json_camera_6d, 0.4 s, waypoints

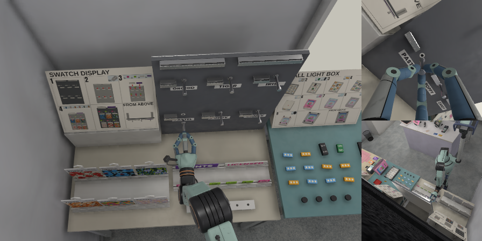R 15 63 1297, -6 -91 42, 86 -26 -44, 9, tips 0 -12 145, 11 6 145, -12 6 145. Base. Camera 1425, 0 -41 -91
{"arm": {"position": [0.015, 0.063, 1.297], "rotation": [-0.503, -0.333, -0.798, 0.862, -0.258, -0.436], "gripper": 0.009, "thumb": [0.000, -0.012, 0.145], "index": [0.011, 0.006, 0.145], "middle": [-0.012, 0.006, 0.145]}, "base": [0.000, 0.000, 0.000]}

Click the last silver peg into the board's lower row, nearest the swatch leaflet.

{"arm": {"position": [0.013, 0.038, 1.307], "rotation": [-0.503, -0.333, -0.798, 0.862, -0.261, -0.434], "gripper": 0.008, "thumb": [0.000, 0.007, 0.134], "index": [-0.012, -0.007, 0.129], "middle": [0.012, -0.008, 0.128]}, "base": [0.000, 0.000, 0.000]}
